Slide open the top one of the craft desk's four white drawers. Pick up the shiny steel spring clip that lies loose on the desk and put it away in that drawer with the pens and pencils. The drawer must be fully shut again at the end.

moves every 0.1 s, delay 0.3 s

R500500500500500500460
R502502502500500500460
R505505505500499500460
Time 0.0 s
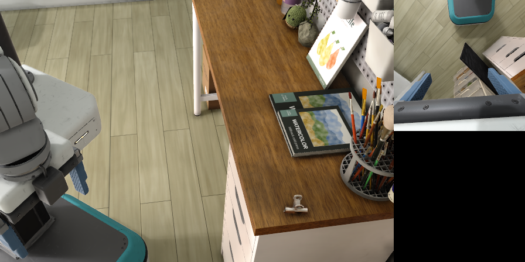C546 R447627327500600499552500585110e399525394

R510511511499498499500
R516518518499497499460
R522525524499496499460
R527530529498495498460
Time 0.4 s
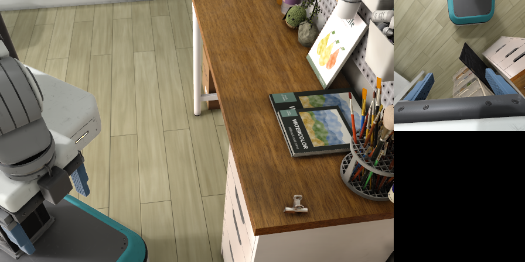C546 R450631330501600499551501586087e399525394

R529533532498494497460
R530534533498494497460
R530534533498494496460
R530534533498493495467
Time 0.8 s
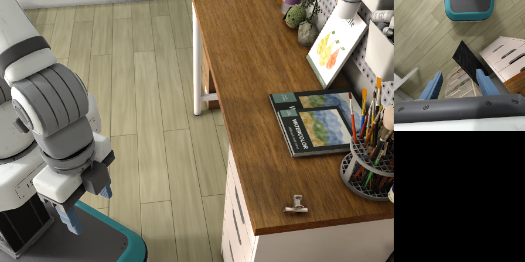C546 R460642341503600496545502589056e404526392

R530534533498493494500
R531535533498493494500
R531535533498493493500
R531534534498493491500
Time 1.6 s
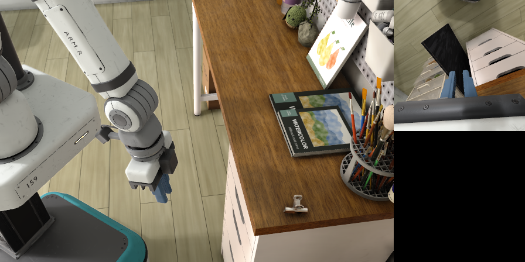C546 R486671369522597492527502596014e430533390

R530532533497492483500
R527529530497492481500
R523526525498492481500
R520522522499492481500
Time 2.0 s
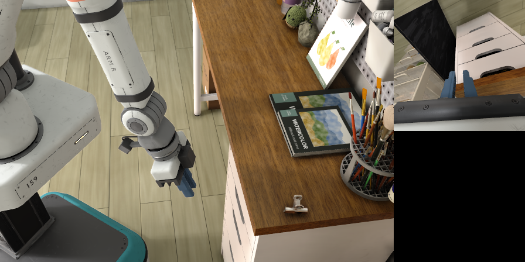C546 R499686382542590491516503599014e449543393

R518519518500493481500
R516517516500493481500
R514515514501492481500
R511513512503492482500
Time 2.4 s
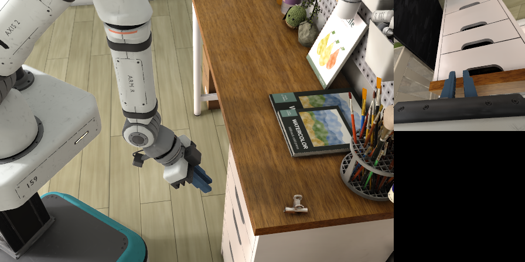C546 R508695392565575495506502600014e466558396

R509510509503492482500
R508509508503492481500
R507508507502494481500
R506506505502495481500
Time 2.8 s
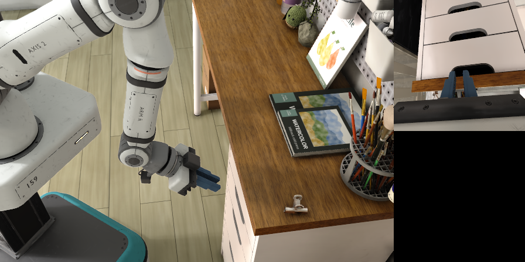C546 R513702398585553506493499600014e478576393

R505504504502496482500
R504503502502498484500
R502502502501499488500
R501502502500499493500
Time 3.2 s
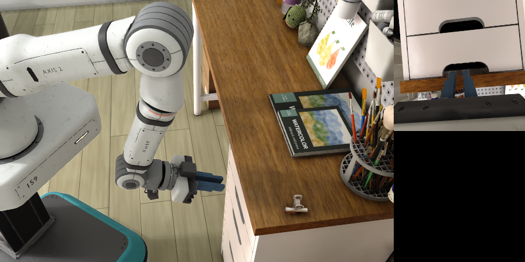C546 R516704399594531513487499599014e486596388

R500501501500499496500
hold
hold
R501499500
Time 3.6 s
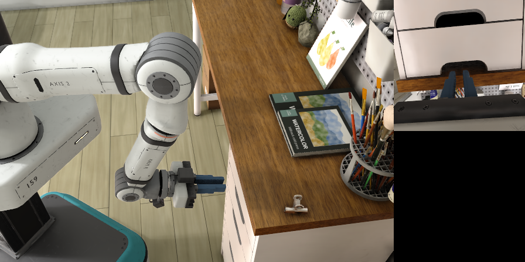C546 R516705400597519515485500599014e488605387

R505500501
R510501503
R518502506
R524502508
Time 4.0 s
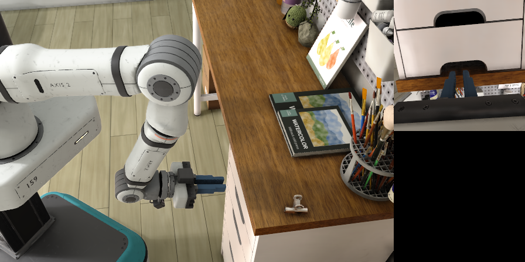C546 R517705400597519515485500599014e488605387

R527502508
R526503506
R525503504
R524504504
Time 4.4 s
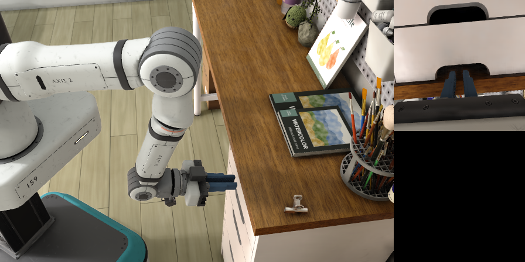C546 R526706403597519515485500599014e488604393

R519503504
R513504502500500501500
R504507500499500506500
R498510500499500509500
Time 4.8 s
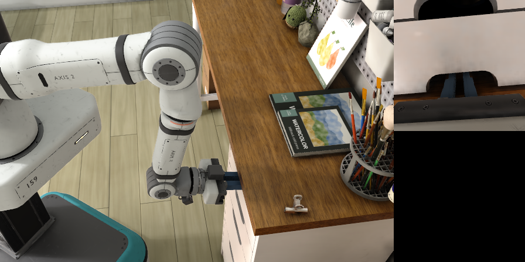C546 R537708405597519515485500599014e489604396

R496508500499500507500
R495508500
R493508499500500503500
R490507499
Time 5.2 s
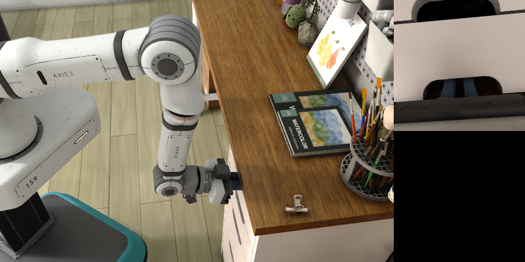C546 R538709405595526514485500599014e488601396

R487507498499500503500
R485507498499500504500
R483508498499500509500
R481508497498500514500
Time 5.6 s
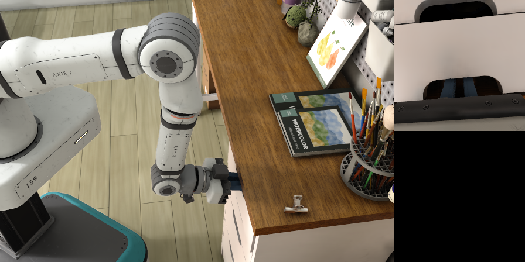C546 R535709404595528514485500599014e488600396

R478508496496501517500
R476508495495503519500
R474507495495504519500
R471507494494504519500
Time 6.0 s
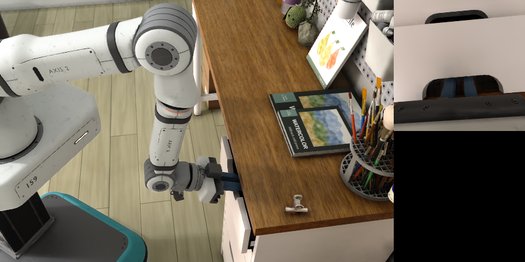C546 R528710403588545512486501599014e486593395

R469506493494504519500
R467506493494503519500
R468506493494502519500
R469505494495501519500
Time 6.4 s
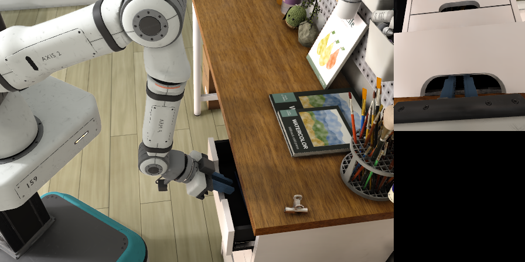C546 R517712401574567503491505600014e481581399

R471504496497500519500
R473504496498500520500
R475503497499499520500
R478502498499499519500
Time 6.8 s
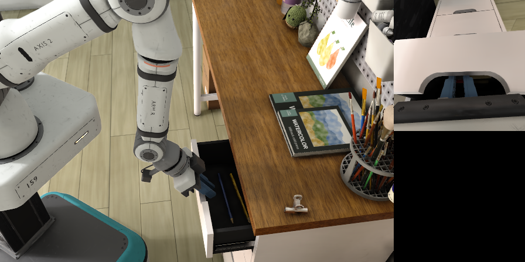C546 R506713400556583498491508599014e476572401

R482501498500499514500
R486501498500499508500
R488501498500499504500
R490501499500500503500
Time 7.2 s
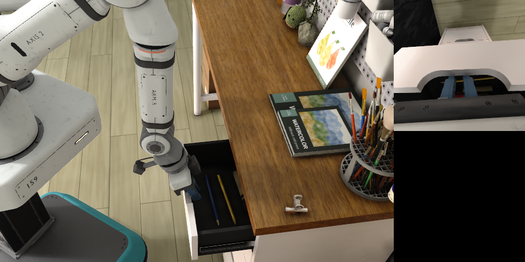C546 R498714399533594498488506599013e472566400

R493501499500500502500
R496500499
hold
hold
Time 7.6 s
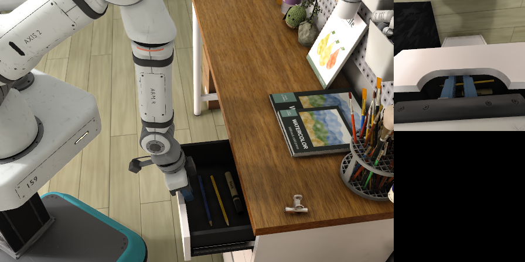C546 R494714398528596498487505599014e472565400

hold
hold
hold
R500496500500499501500
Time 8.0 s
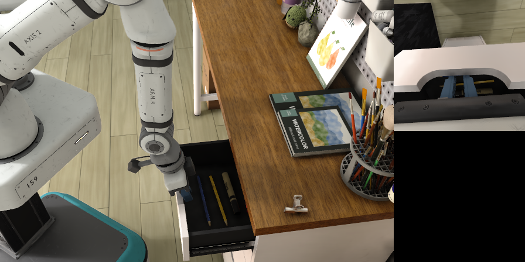C546 R494715398528596498487505599014e472565400

R502489500500499502500
R506478501499497503500
R510470501499495504540
R515465498498491505540
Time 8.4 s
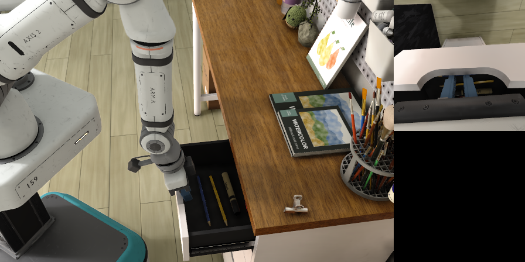C546 R494713398526597499486505599014e470563400

R519463493497487506540
R521468489497484505540
R520475487497482505540
R520480485497482504536
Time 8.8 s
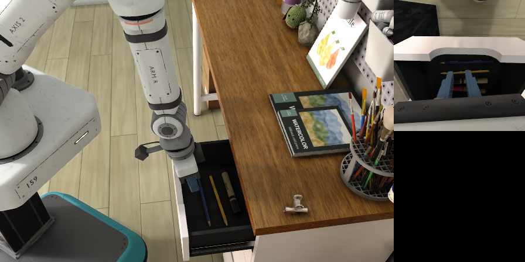C546 R500699397519598499473507596031e460552400

R520482485497482504500
R519482485498482503500
R519482485498482503500
R520482485498482504500
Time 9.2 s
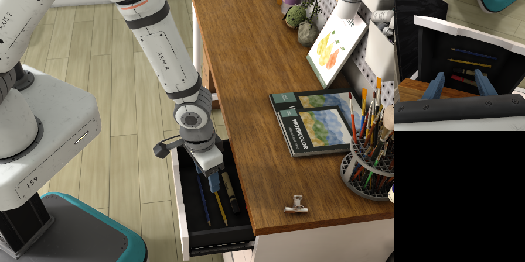C546 R508689391513599499448508585067e456549397

R521483485498482504500
R522485486499482503500
R524486486499482503500
R527488486499482503500
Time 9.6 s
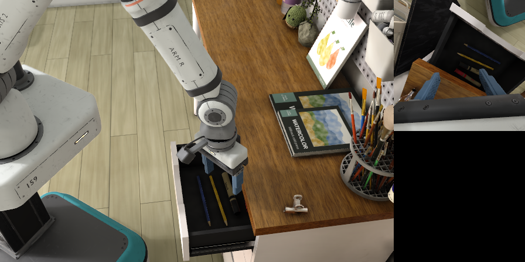C546 R516681384508600499427507568076e456549394

R529491487500481502500
R532495488500481502500
R535497488500482502500
R538500489500482502500
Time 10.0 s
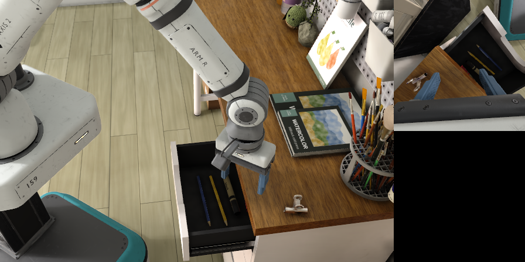C546 R529676378504600500410503542076e460553392

R538501490500482501500
R534502491500484501500
R528501493500487500500
R519501495500492500500
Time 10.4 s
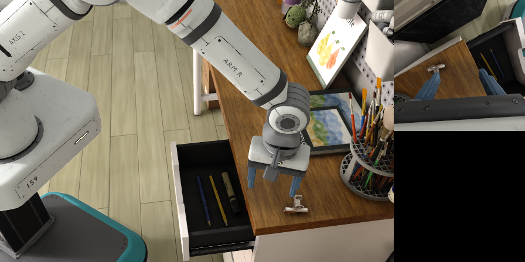C546 R545676373500600500401500517076e469563389

R511500497500495500500
R505500499
R502500500
hold
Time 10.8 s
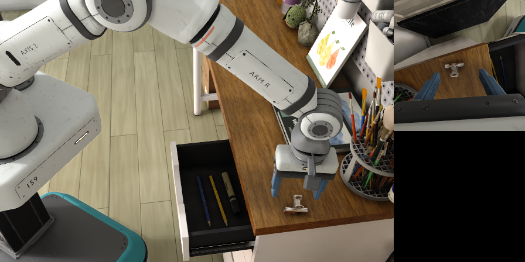C546 R552676371499600500400499506076e474570388

hold
R501504500
R502509501
R503518502
R503525503500499500500
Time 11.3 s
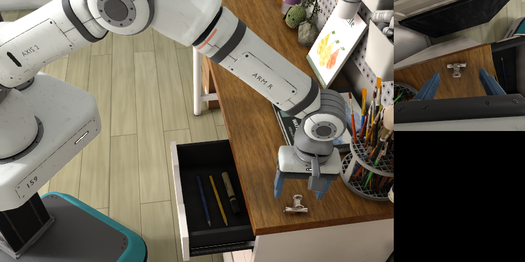C546 R553677371500600500400500506076e474571388

R503528502
R503526501500500500460
R501520501500500500460
R500513500500500500460
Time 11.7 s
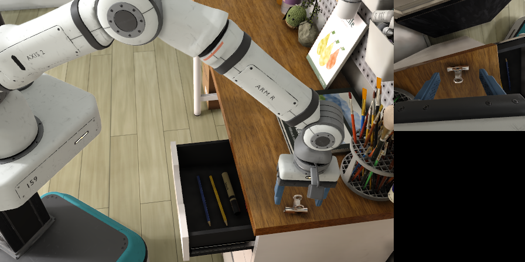C546 R554686372500600500400500505076e478577388

R500506500500500499460
R500502500500500499460
R499499500500500500460
R499499500500500500490
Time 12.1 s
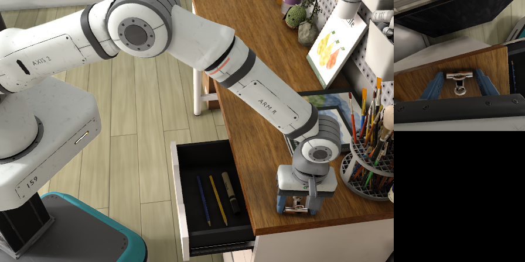C546 R554693372500600500400500505051e480581387

R500500500500500500490
R500500500500500500490
hold
hold
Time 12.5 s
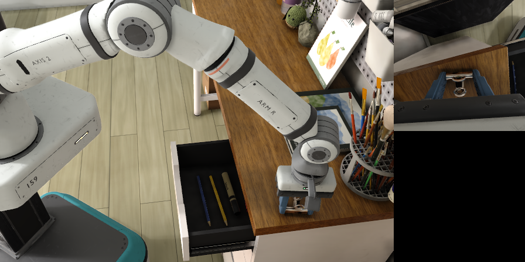C546 R554693372500600500400500505050e480581387

R500494500
R499488500
R495478502500503500500
R490473504500507500500
R483478508500512500500
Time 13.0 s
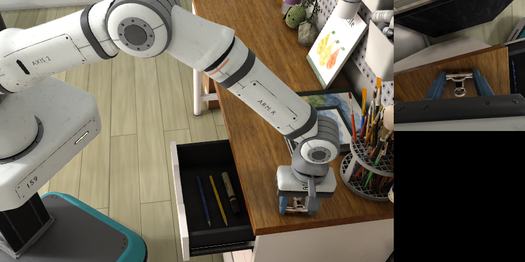C546 R554691372500600500400500505050e479579387

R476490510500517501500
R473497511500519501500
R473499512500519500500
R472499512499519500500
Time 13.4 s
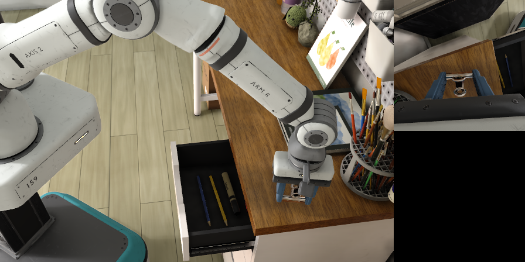C546 R549682375500600500402500518050e473569389

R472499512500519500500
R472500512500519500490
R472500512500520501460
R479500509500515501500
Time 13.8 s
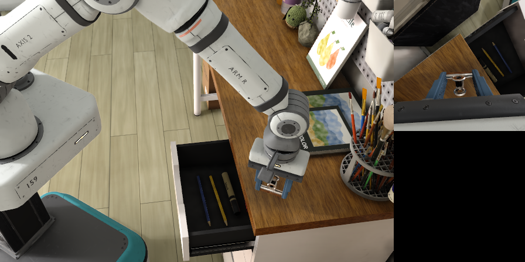C546 R537682380500600500411500545043e468561392

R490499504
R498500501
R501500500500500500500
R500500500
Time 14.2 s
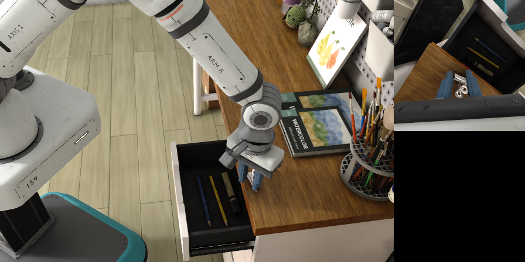C546 R527682384500600500424500565011e464556394

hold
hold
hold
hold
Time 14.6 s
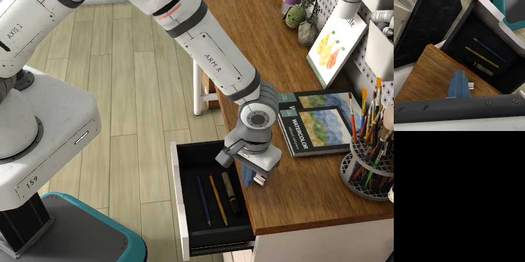C546 R527682384500600500424500565000e464556394

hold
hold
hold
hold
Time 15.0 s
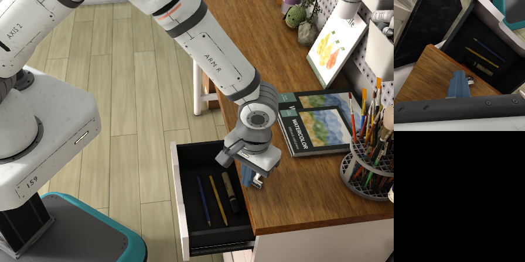C546 R527682384500600500424500565000e464556394

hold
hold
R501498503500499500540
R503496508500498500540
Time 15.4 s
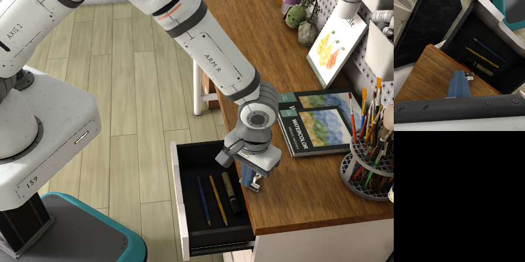C546 R527682384500600500424500565000e464556394

R506493514500496500540
R507492517500494500540
R505493515500495500540
R503495510500497500540
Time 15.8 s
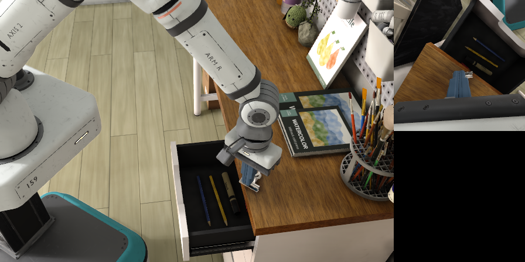C546 R528681386500600500423500563008e464556396

R502497505500499500540
R501499501500499500536
R500500500
hold
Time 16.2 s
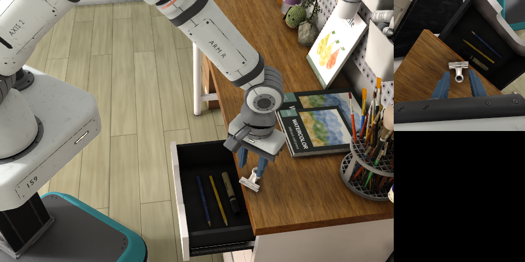C546 R530679391500600500419500559044e464556398

hold
R500503500
R500508500
R501515500500501500500
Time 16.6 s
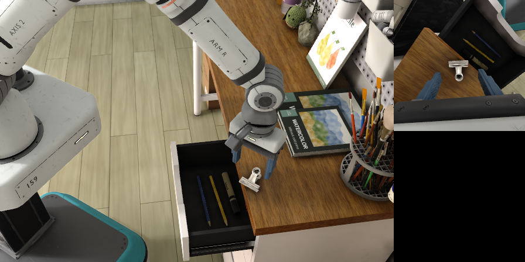C546 R531678392500600500418500558076e464556398

R501521500
R501525501
R501524501500500500460
R500518500500500500460
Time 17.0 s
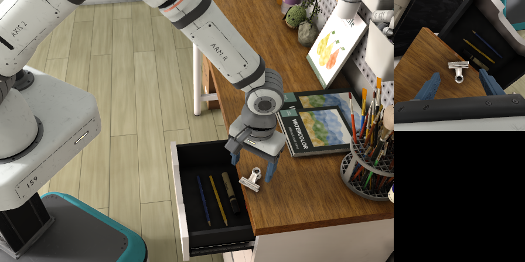C546 R531684392500600500419500559076e467559398

R500511500500500500460
R500505500500500500460
R500501500500500500460
R500500500500500500460
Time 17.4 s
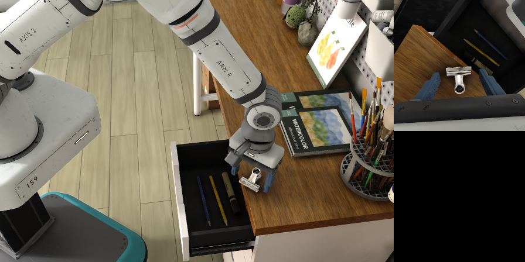C546 R531692392500600500419500559070e470564398

R499499500500500500490
R499500500500500500490
R500500500500500500490
R500500500500500500490
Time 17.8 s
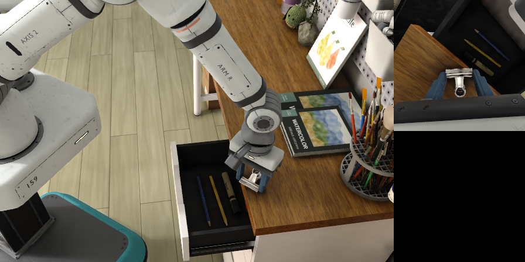C546 R531693392500600500419500559049e471564398

hold
hold
R500494500
R499488500500501500500
R496479501500503500500
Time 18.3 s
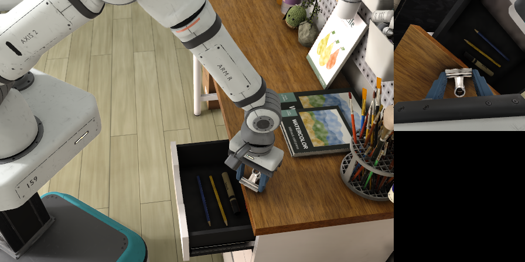C546 R531693392500600500419500559049e471564398

R491474501500506500500
R483479502500512500500
R476489503500517500500
R473496504500519500500
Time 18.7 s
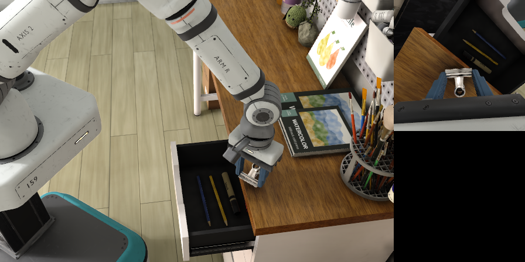C546 R528684392500600500423500564049e466558398

R472499504500519500500
R472499504500519500500
R472500504500519501500
R472502504500519501500
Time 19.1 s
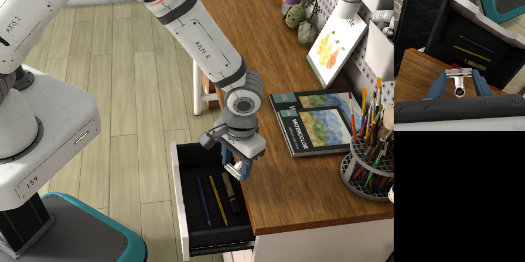C546 R517682394500600500444500583049e460552399

R473505504500519500500
R473512504500518500500
R474521504500517500500
R481534502500513500500
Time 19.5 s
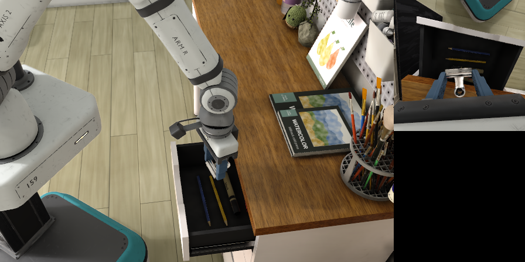C546 R507683395500600500466500594049e455547400

R489545501500508500500
R495550500
R498550500
R500546500
